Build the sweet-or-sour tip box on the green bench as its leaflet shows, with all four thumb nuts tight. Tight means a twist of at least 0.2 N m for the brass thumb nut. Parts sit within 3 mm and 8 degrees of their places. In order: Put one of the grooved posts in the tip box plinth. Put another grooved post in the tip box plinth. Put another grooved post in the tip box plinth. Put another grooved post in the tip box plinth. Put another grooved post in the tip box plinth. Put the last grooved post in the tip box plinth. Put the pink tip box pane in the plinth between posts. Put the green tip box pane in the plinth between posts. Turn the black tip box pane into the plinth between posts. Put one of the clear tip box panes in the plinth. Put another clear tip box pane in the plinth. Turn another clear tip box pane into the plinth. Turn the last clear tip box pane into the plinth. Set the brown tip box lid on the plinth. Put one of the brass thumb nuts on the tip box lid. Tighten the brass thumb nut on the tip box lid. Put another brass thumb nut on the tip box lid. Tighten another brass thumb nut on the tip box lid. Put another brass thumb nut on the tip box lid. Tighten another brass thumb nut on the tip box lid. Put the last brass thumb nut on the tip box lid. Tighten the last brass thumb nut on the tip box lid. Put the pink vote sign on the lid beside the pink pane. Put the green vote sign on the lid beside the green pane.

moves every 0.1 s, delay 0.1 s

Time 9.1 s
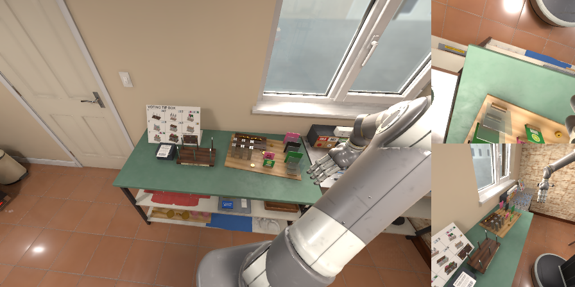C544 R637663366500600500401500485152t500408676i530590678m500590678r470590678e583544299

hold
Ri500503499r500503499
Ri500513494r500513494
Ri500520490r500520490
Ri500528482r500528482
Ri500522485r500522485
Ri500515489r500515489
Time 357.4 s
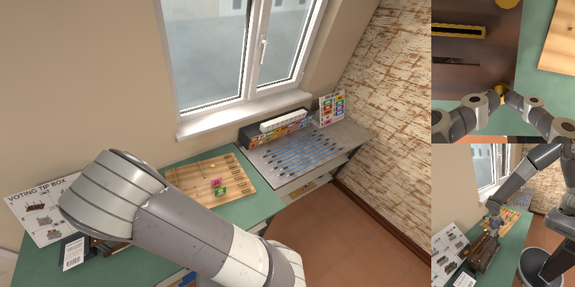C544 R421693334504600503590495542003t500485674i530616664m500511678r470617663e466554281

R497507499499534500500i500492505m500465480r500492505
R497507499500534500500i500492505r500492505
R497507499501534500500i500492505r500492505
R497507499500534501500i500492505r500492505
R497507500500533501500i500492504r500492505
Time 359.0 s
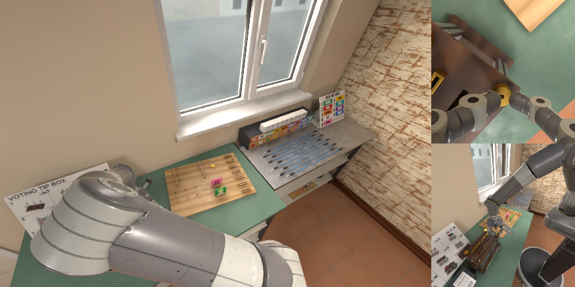C544 R421694334505600498589495455014t500484672i530614665m500521677r470618662e460560274

Rt500490501m500502500r500504497
R500498500t500499500
R501490500t500504500
R500481501m500499500
R501481502500499500500t500503500
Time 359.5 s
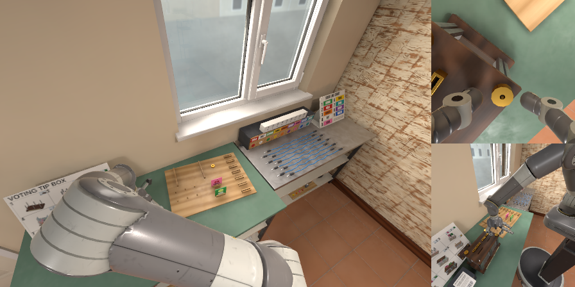C544 R421692333504600498589495455041t500466676i530624657m500530678r470625657e462558273

R503485503500498500500
R507494510500494500500
R512500519500490500500
R519504528500484500500
R523506534500479501500
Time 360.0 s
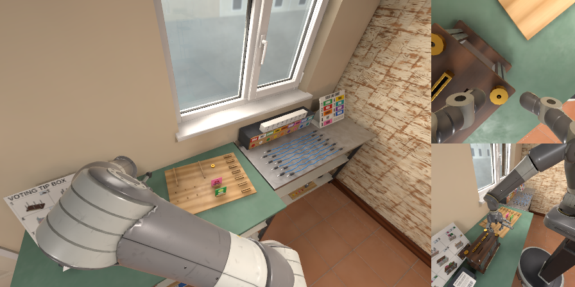C544 R424687338505600499593495463038t500468676i530624657m500530678r470625657e464556276

R525508536500475501500
R526508537500472500500
R525508537500471500500
R523508535500471501500
R522508533500471501500
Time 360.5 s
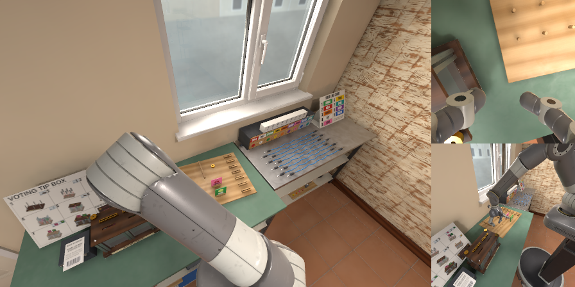C544 R439692360504600501598496518038t500468676i530624657m500530678r470625657e471556297

R522507532500471501500
R522507531500472501500
R521507530500472500500
R521507529500471500500
R520506529500471501500
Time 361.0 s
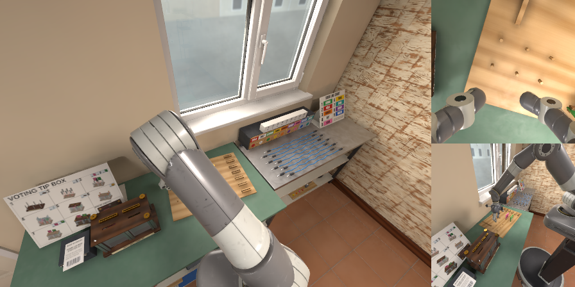C544 R449696376503600502577497564038t500468676i530624657m500530678r470625657e477557311

R521506530500471501500
R521507529500471500500
R520507528500472500500
R520506528500471501500
R522506529500471501500
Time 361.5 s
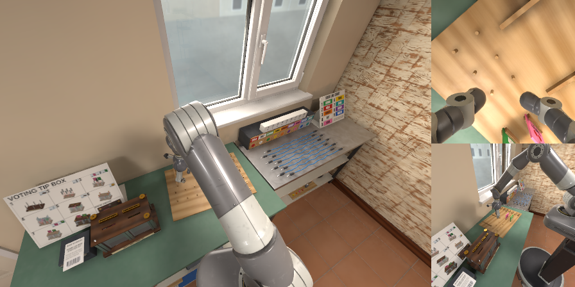C544 R462700394501600502525498597038t500468676i530624657m500530678r470625657e491562329

R522506529500472500500
R522506529500472500500
R522506529499471500500
R524505530500471500500
R525506530500471500500
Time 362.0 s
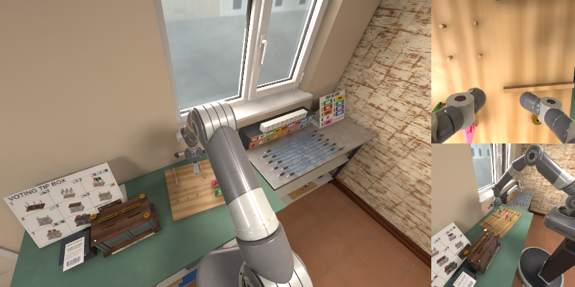C544 R473703408500600501474499596038t500468676i530624657m500530678r470625657e501568339

R526506530500471500500
R527506531500472500500
R528505530500473500500
R527505529500475500500
R523506525500480500500
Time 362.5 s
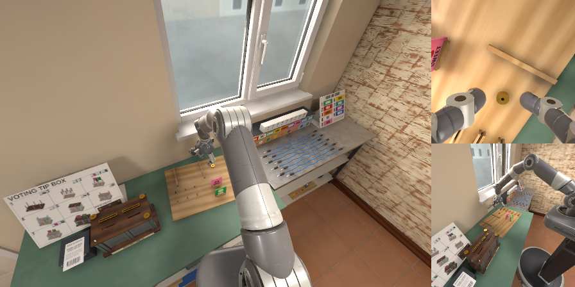C544 R488706425500600500427500568038t500468676i530624657m500530678r470625657e514578350

R518507520500484500500
R512508513501488500500
R506511507501491500500
R502518502501490500500
R500525501500489500500
